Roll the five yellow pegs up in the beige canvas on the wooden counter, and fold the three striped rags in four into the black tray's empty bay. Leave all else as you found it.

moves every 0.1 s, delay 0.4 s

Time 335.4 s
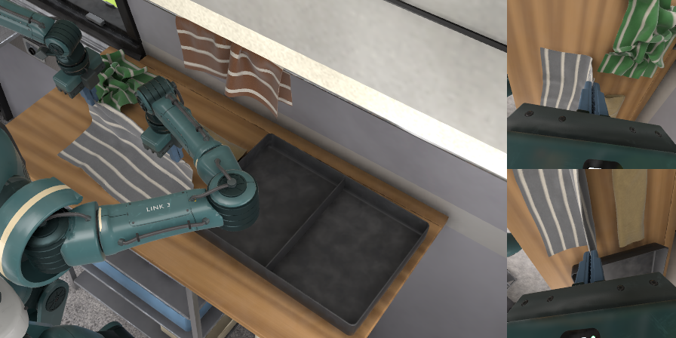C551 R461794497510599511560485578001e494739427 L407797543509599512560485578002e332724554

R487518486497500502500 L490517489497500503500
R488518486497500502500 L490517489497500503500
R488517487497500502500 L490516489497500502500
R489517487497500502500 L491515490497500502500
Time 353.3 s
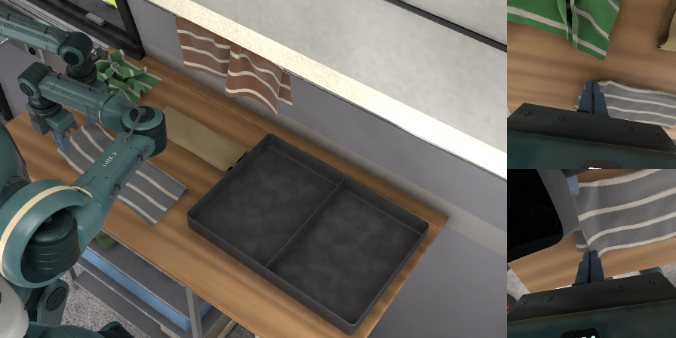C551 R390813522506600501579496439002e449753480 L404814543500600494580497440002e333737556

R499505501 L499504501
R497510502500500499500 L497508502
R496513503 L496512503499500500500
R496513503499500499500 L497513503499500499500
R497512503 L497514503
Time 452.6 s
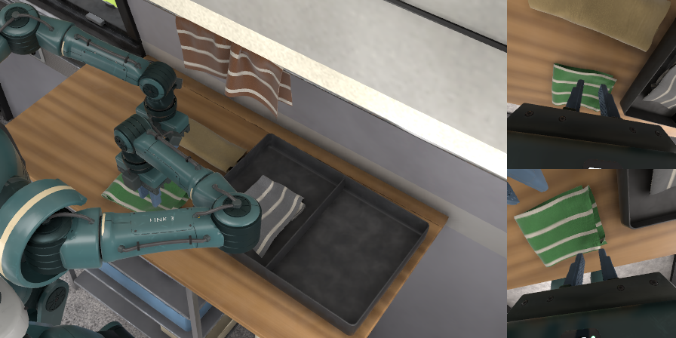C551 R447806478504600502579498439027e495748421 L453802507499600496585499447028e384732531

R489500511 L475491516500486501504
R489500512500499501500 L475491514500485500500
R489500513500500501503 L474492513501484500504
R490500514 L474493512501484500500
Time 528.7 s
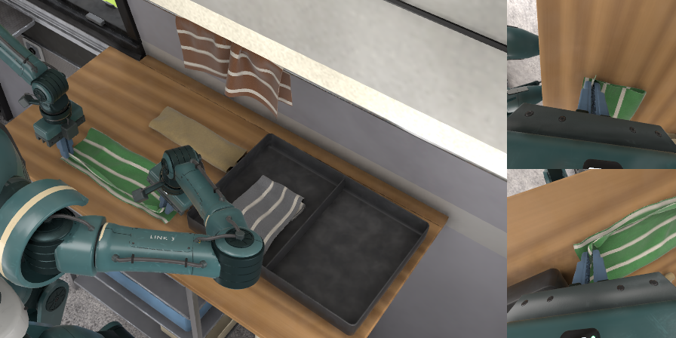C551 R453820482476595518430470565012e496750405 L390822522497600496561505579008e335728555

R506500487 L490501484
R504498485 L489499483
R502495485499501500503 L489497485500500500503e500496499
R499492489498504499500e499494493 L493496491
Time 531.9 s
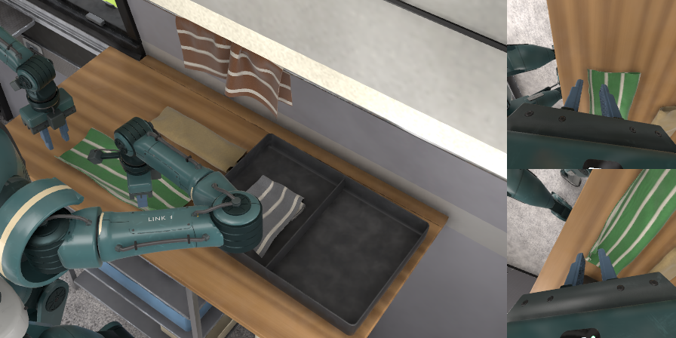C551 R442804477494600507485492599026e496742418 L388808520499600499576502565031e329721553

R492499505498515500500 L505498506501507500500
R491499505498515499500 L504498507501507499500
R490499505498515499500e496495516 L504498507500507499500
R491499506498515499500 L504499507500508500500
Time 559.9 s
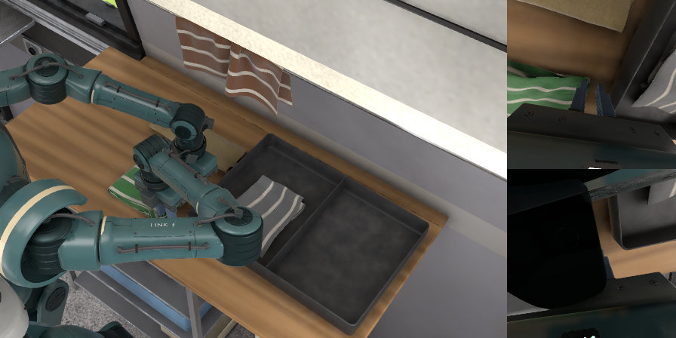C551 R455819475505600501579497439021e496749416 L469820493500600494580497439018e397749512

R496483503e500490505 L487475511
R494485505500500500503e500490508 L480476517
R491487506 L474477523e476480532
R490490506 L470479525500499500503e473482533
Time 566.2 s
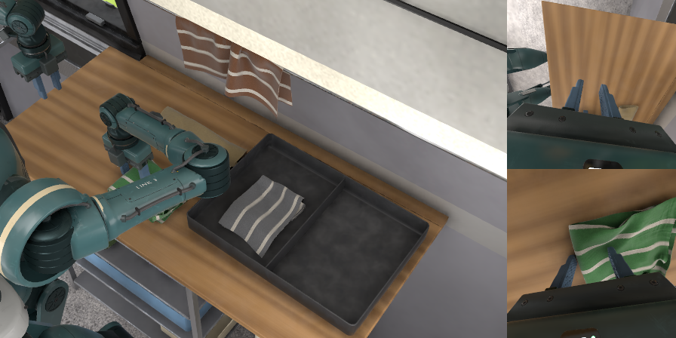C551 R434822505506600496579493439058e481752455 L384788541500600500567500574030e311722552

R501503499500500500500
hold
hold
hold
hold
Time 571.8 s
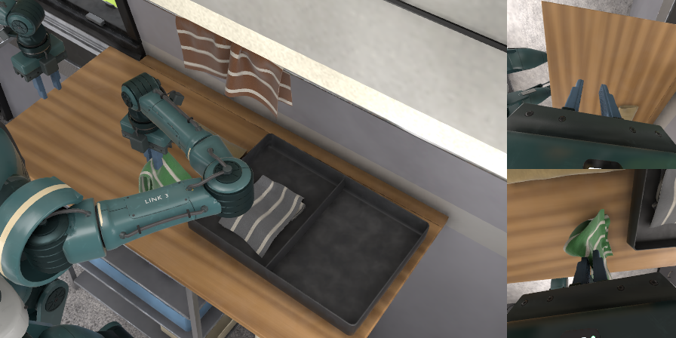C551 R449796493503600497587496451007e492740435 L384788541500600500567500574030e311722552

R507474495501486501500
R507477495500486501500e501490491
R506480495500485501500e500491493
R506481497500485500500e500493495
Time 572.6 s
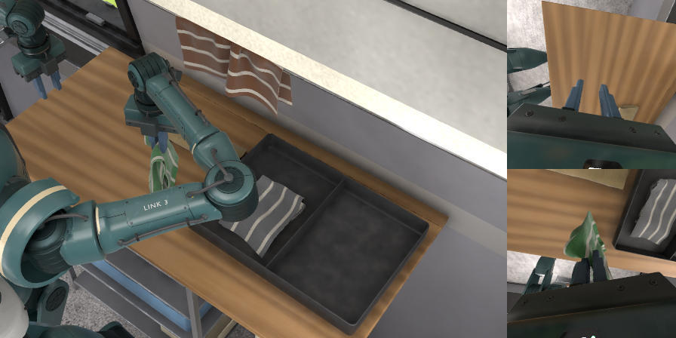C551 R454777490500600500598500482007e494733427 L384788541500600500567500574030e311723552

R501498500500494500500
hold
hold
R500500500
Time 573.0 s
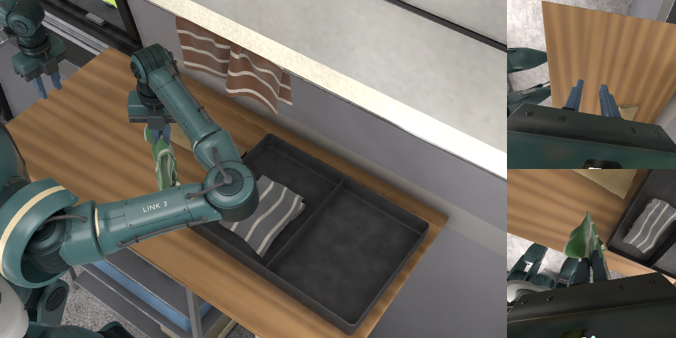C551 R456772489500600500600500503007e494731425 L384788541500600500567500574030e310723552

hold
hold
hold
R504498498500496500500
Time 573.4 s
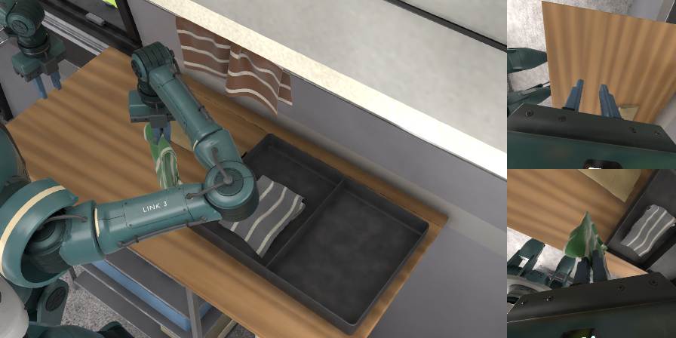C551 R456771489500600500600500508006e494731425 L384788541500600500567500574030e311723552

R508496496500492500500
R511496494500491500500
R512497493500490500500
R514497492500489500500
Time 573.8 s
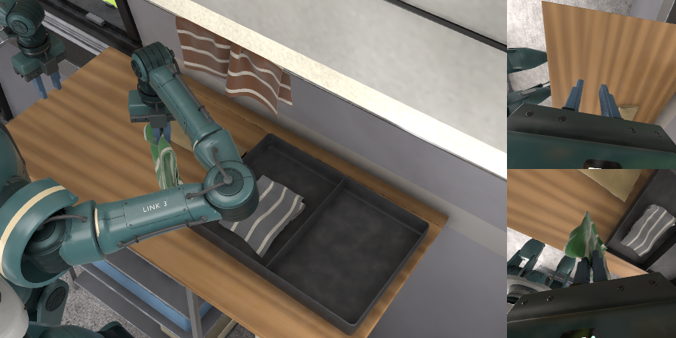C551 R456771489500600500600500508006e494730425 L384788541500600500567500574030e311723552

R516497492500488499500
R518498490500487499500
R519498489500486500500
R521499488500486500500
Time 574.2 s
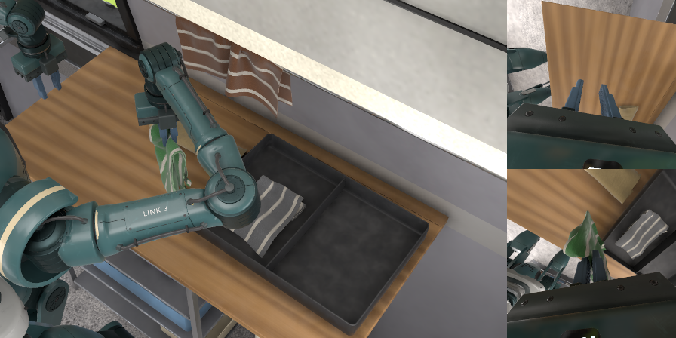C551 R460770487500600500598500519006e495731421 L384788541500600500567500574030e311723552

R523499488500487500490
R524500487500487500500
R525501487500486499500
R527502485499486499500
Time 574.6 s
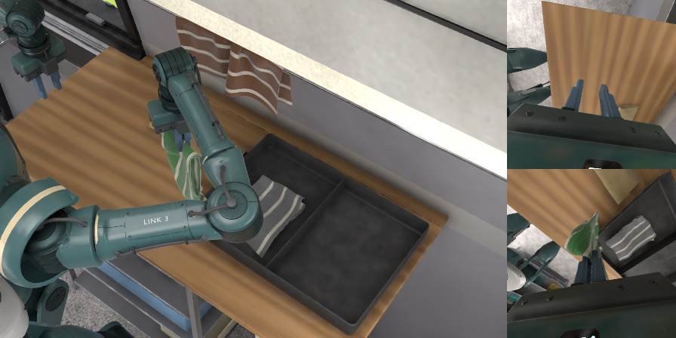C551 R468768482500600500592500540004e495733415 L384788541500600500567500574030e310723552

R530503483499487500500
R531506483500487500500e498503477
R528508485500487500500e498503480
R522510487500489499500e498505485
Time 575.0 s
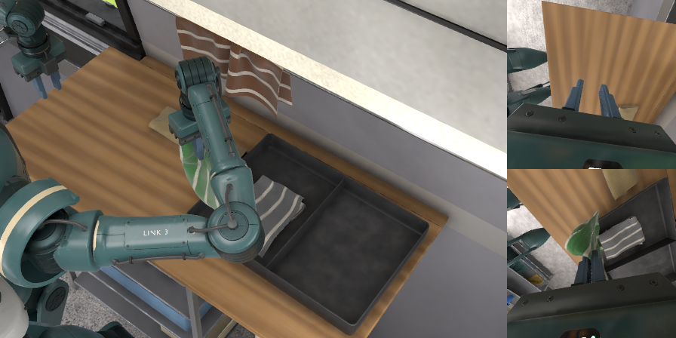C551 R478768476500600500582500558003e496735406 L384788541500600500567500574030e310723552

R516514490500491499500e498506487
R511520492500494500500e498506488
R507523494500496500500
R503516497
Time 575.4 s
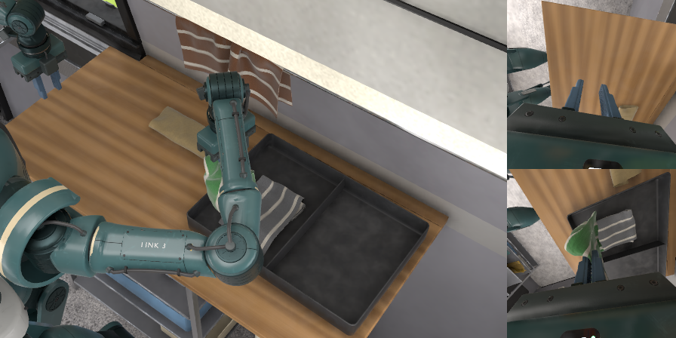C551 R491771469500600500569500573003e495737397 L384787541500600500567500574030e310722552

hold
hold
hold
R500500500
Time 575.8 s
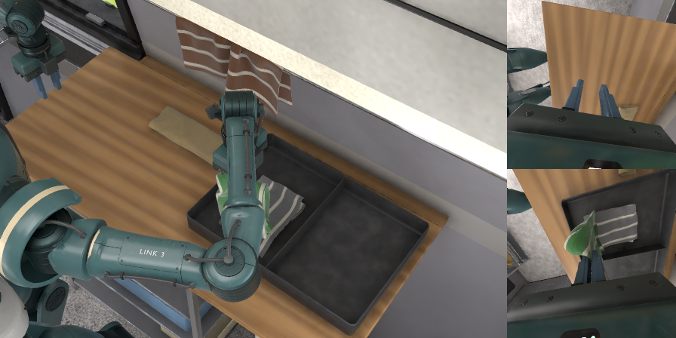C551 R496779466500600500561500579003e494739392 L384788541500600500567500574030e310722552

hold
hold
hold
hold
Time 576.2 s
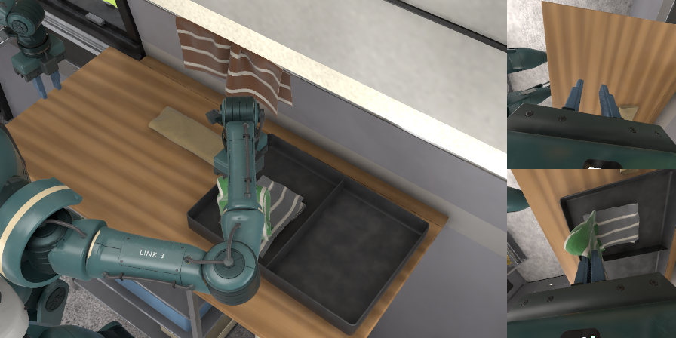C551 R497780465501600500561500579003e494740392 L384788541500600500567500574030e311722552

hold
hold
hold
hold
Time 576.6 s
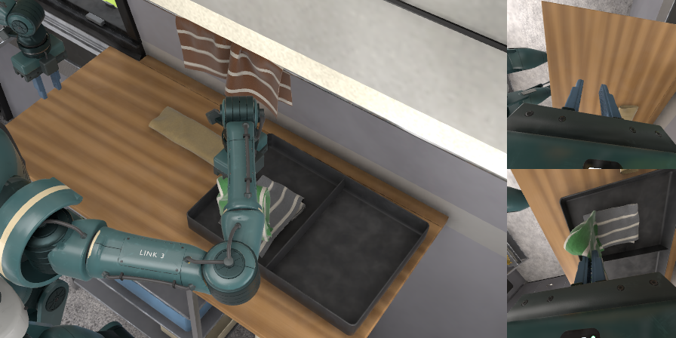C551 R497780465501600500561500579003e494740392 L384788541500600500567500574030e311722552

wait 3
R497505498
R494510495
R495513495
R498513498501500500500
R502514502502500499500
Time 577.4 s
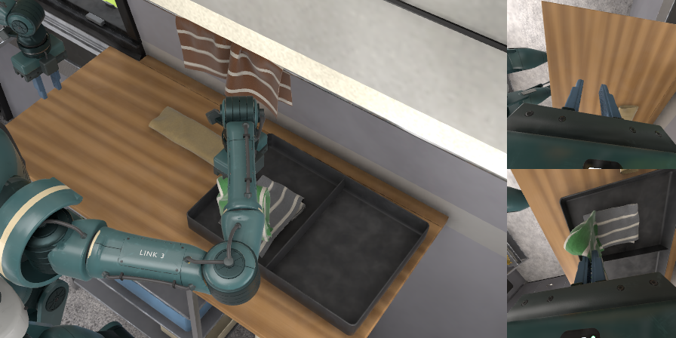C551 R497780465501600500561500579003e494740392 L384788541500600500567500574030e311722552

R505515507503500498500
R507516509503500497500
R508516511503500497500
R509515512504499497500
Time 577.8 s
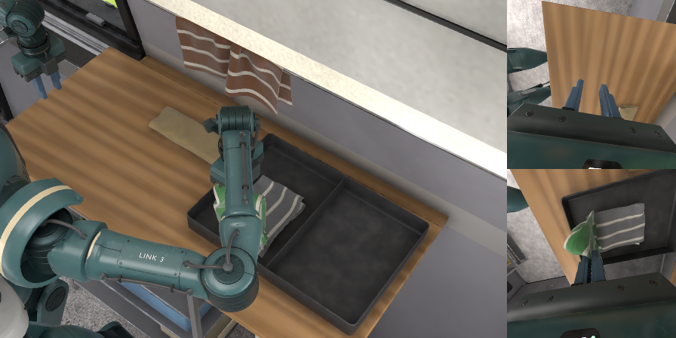C551 R495785464501600500561499579003e494741389 L384788541500600500567500574030e311722552

R509515512504499497500
R509515512504500497500
R510515513504500497500
R510515513504500497500
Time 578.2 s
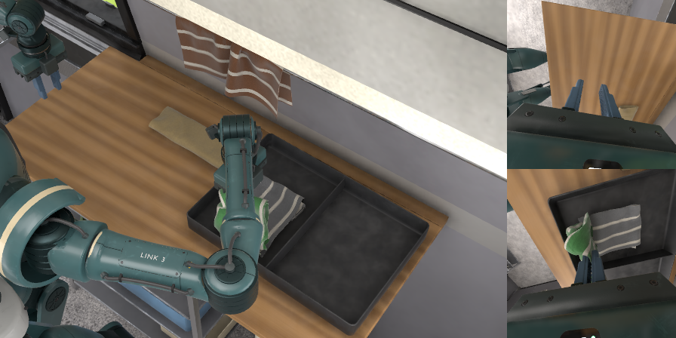C551 R498792468504600505561494579003e494743390 L384788541500600500567500574030e311722552

R509515512504500497500
R509515512504500497500
R509515512504500497500
R509514512503500497500
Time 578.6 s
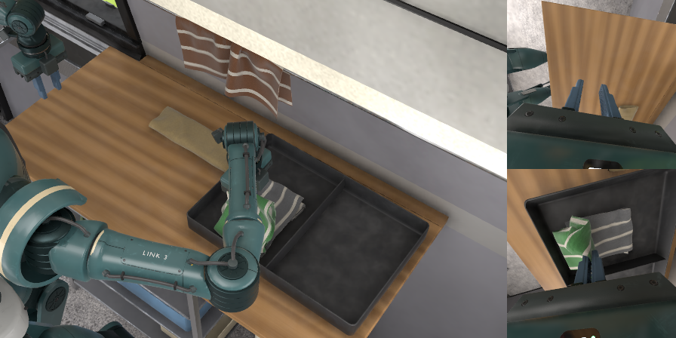C551 R502799473508599510560487579003e494745392 L384788541500600500567500574030e311722552

R509513512503500498500e501502507
R509512512503500498500e501502507
R509512511e501504508
R508511510501500499500e501504509
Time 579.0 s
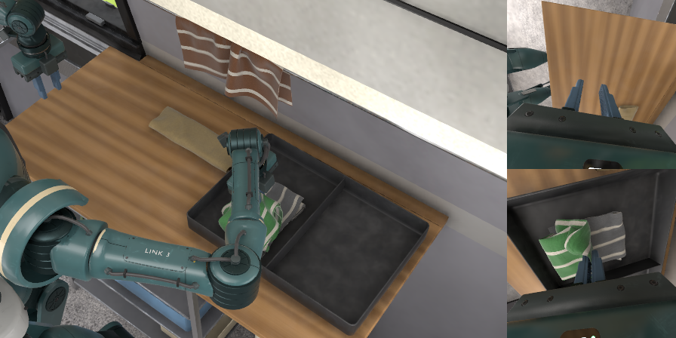C551 R506805478513598516560480578003e495747395 L384788541500600500567500574030e311722552

R508509510
R507508509
R506508509501500499500
hold
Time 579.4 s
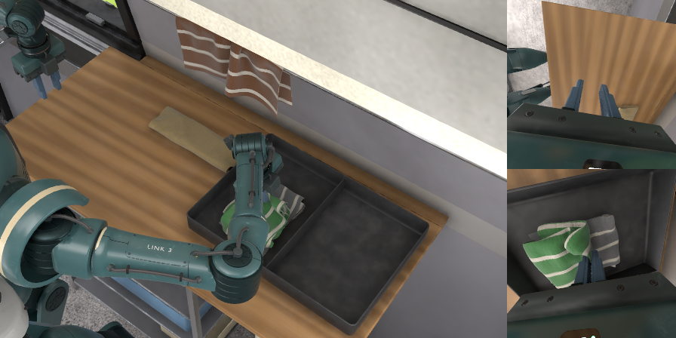C551 R510811484515597519559476577003e495749399 L384788541500600500567500574030e311723552

R501501502
hold
hold
hold
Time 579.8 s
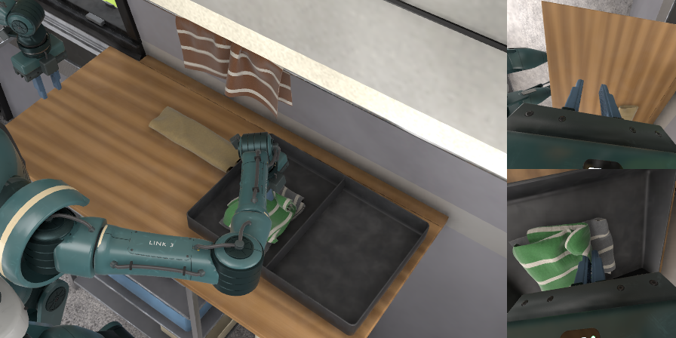C551 R513815487516597520559475577003e496751403 L384788541500600500567500574030e311723552

hold
R503500503501499499500
R505501507502499499500
R506501509503500498500
R507501509503500497500
R507502510503500497500
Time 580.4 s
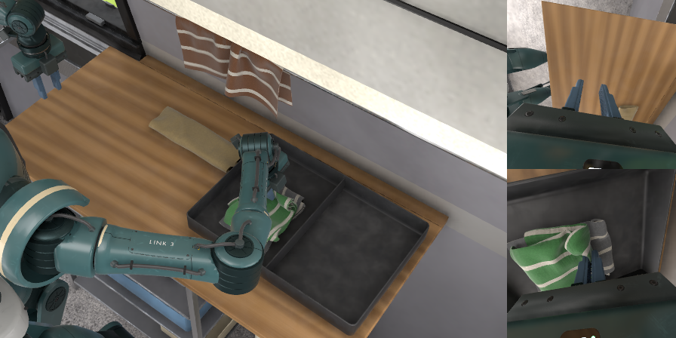C551 R513815488516597520559474576003e496751403 L384788541500600500567500574030e311723552

R507503510503500498500
R506503508503500498500
R505502506503500498500
R503501503
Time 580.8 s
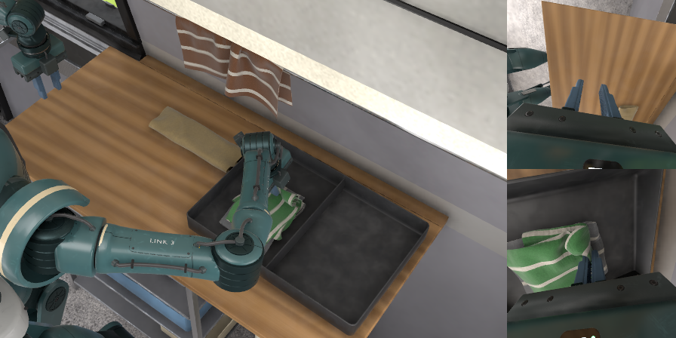C551 R516815492519595524557469576003e496751405 L384788541500600500567500574030e311723552

hold
hold
R498493498499500501500
R496485495497500502500
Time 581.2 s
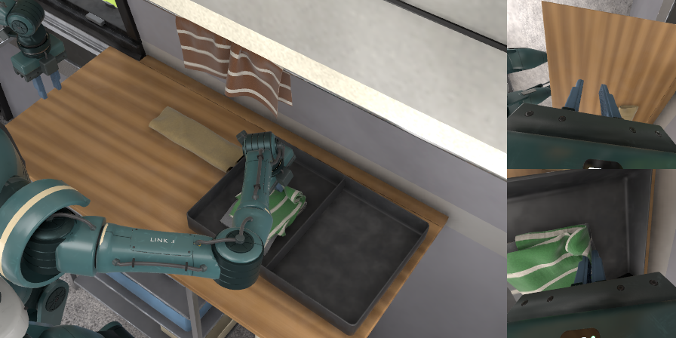C551 R519816495522593528557464574004e496752407 L384788541500600500567500574030e311723552

R494480492496500503500
R492478490495500504500
R492476488495500504500
R490476488495500503500
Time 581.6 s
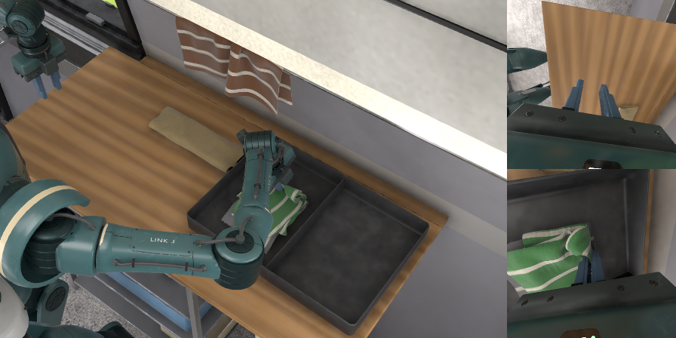C551 R518814495521594527557466575003e496752406 L384788541500600500567500574030e311723552

R489476486495500503500
R489475485495500504500e500488492
R488475483495500504500e500488492
R486476482495500504500e500490492
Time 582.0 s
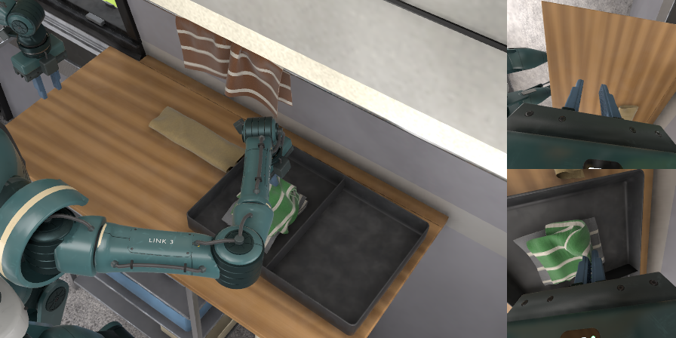C551 R515804490516597520559474577003e496748405 L384788541500600500567500574030e311723552

R485478481495500504500
R485478480495500504500
R484480479495500504500
R483482479495500504500
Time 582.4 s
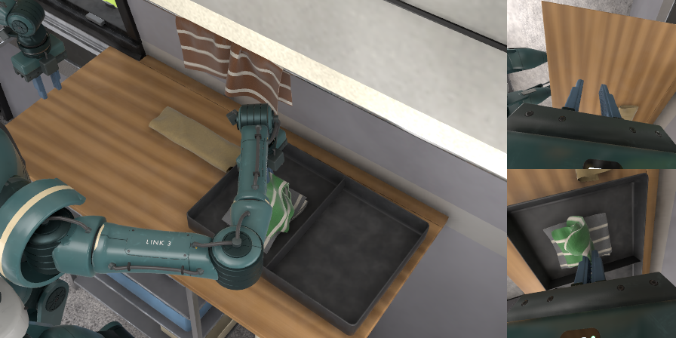C551 R509794483511598513560483578003e496744402 L384788541500600500567500574030e311722552

R484487478496500503500
R484493478496500503500
R484497479
R484499481498500502500
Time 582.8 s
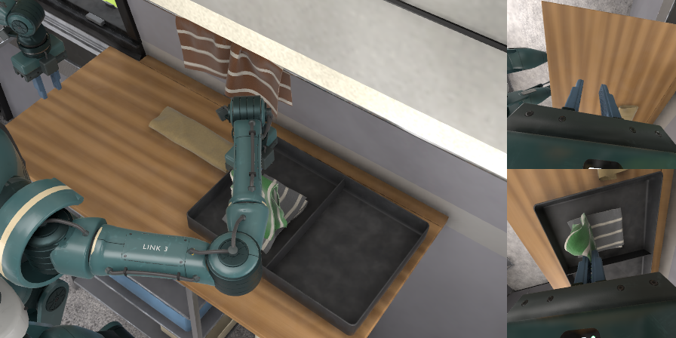C551 R502784474505600506560492579003e495741397 L384788541500600500567500574030e310723552

R486502481498500502500
R488503483498500502500
R492502490
hold
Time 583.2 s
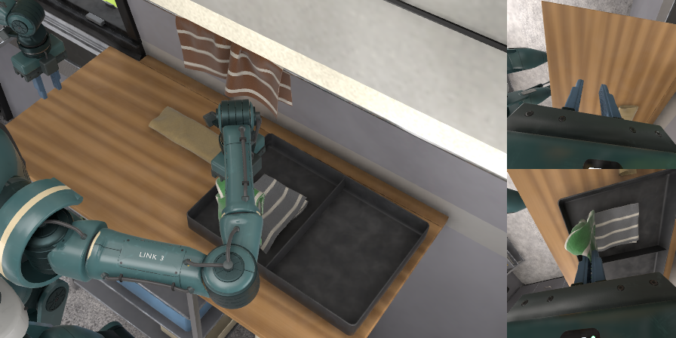C551 R495781465502600502561497579003e494740391 L384788541500600500567500574030e310723552

R500500500
hold
hold
hold
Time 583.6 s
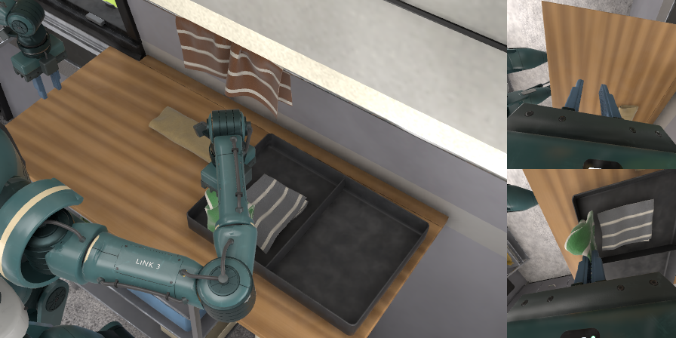C551 R491782459500600500561500579003e492741385 L384788541500600500567500574030e310723552

hold
hold
hold
hold
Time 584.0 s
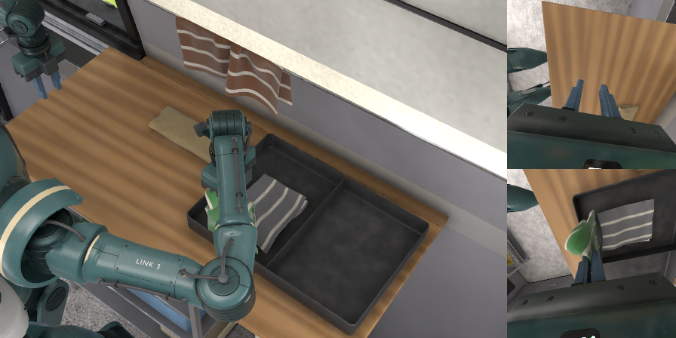C551 R491782459500600500561500579003e492741385 L384788541500600500567500574030e310723552

hold
R500501500
R501506501
R502512503
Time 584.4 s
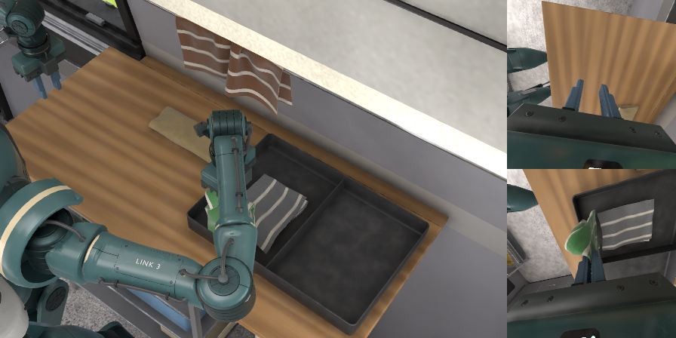C551 R491782459500600500561500579003e492741385 L384788541500600500567500574030e310723552

R504515505
R505516506501500499500
R506517508502500498500
R508517510503500497500
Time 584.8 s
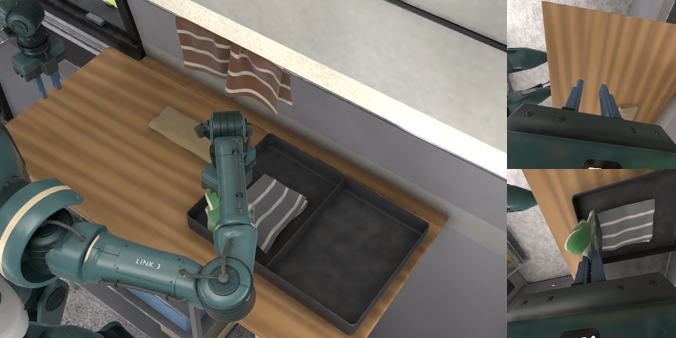C551 R491784459500600500561500579003e492741385 L384788541500600500567500574030e310723552

R509517511503500497500
R509517512504500497500e502500504
R509518512504499497500
R510518513504499497500
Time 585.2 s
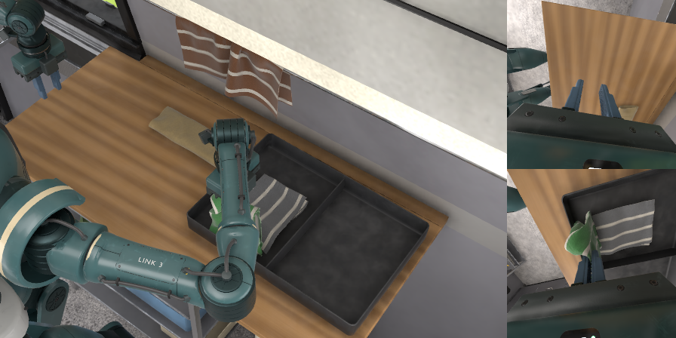C551 R493791462502600502561497579003e493743386 L384788541500600500567500574030e310723552

R510518513504500497500
R510517513504500497500
R510516513504500497500
R510516514504500497500
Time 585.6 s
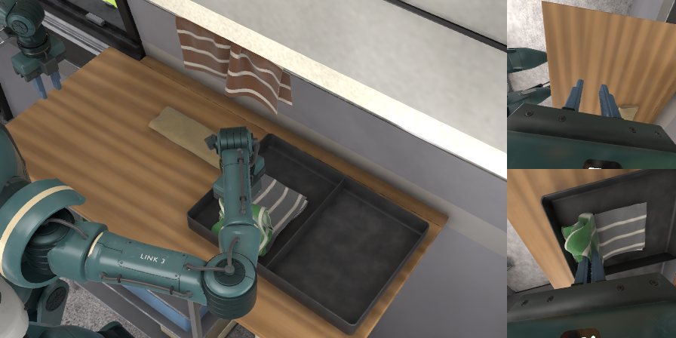C551 R498799468506600508560490579003e493744388 L384788541500600500567500574030e310723552

R510515514504500497500
R510514513503500498500
R510512512
R509511512501500499500
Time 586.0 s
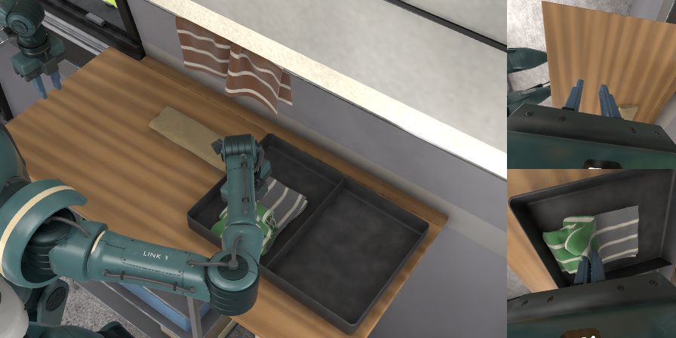C551 R502806474511599513560483578003e494746391 L384788541500600500567500574030e310723552

R508510511
R507508510501500499500
R504505506
hold
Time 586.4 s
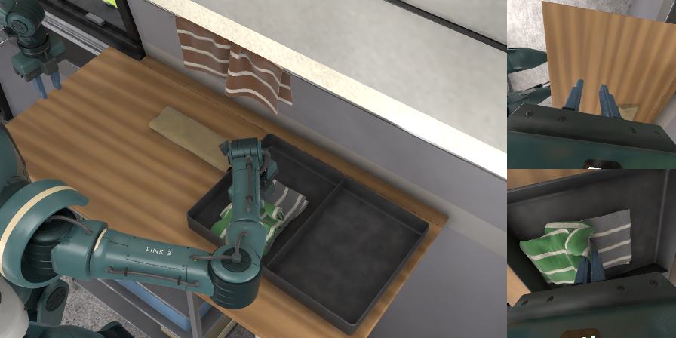C551 R506812479513598517559479578003e495748395 L384788541500600500567500574030e310723552

hold
hold
hold
R501500501500500500510
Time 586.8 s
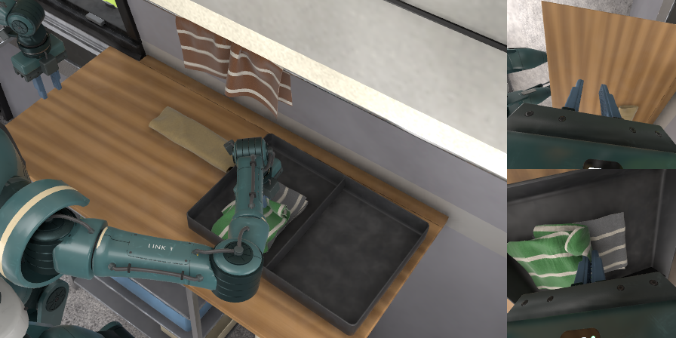C551 R509815483514597518559478577003e495750399 L384788541500600500567500574030e310723552

R502500502500500500516
R503499504501500499500
R504499505502500499512
R504499505502500499500
R504499505502500498500
R505499507502500498500
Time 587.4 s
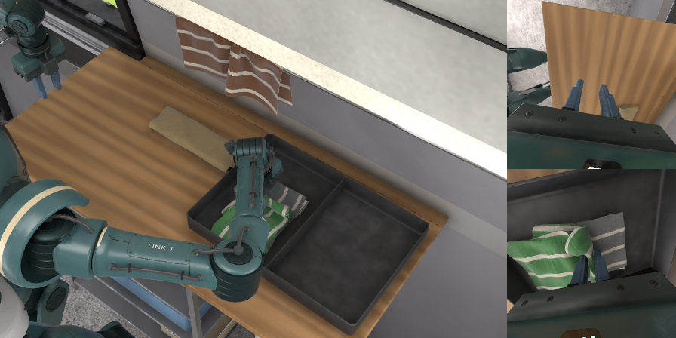C551 R509815483514597518559478577016e495750400 L384788541500600500567500574030e310723552

R506500509502500499500
R507500510502500499500
R507500509
R505500506501500499500
